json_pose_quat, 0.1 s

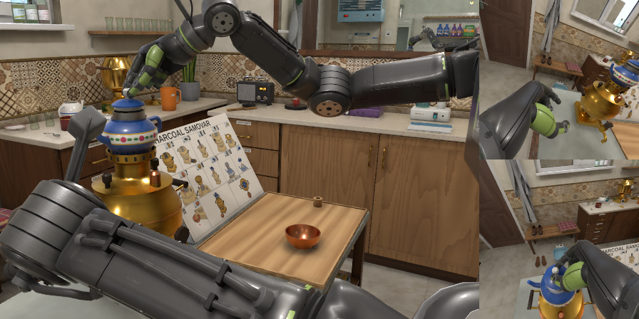R 702 -6 1178, 39 52 -76, 81 -59 1, 4, tips 15 33 124, 16 59 126, 6 45 63, -10 43 56, -22 42 51. L 593 296 1035, 7 -81 -58, -100 -9 0, 24, tips 15 -20 124, 15 -74 125, 7 -44 74, -10 -40 66, -22 -39 59. Base. Camera 250 688 1279, 30 -91 -28, -95 -32 0
{"right": {"position": [0.702, -0.006, 1.178], "rotation": [0.150, -0.836, -0.429, -0.309], "gripper": 0.004, "thumb": [0.015, 0.033, 0.124], "index": [0.016, 0.059, 0.126], "middle": [0.006, 0.045, 0.063], "ring": [-0.010, 0.043, 0.056], "little": [-0.022, 0.042, 0.051]}, "left": {"position": [0.593, 0.296, 1.035], "rotation": [0.310, 0.655, -0.599, 0.340], "gripper": 0.024, "thumb": [0.015, -0.020, 0.124], "index": [0.015, -0.074, 0.125], "middle": [0.007, -0.044, 0.074], "ring": [-0.010, -0.040, 0.066], "little": [-0.022, -0.039, 0.059]}, "base": [0.000, 0.000, 0.000]}

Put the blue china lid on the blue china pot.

{"right": {"position": [0.702, -0.006, 1.170], "gripper": 0.000, "thumb": [0.016, 0.043, 0.121], "index": [0.017, 0.051, 0.122], "middle": [0.006, 0.045, 0.062], "little": [-0.021, 0.042, 0.051]}, "left": {"position": [0.593, 0.296, 1.034]}}
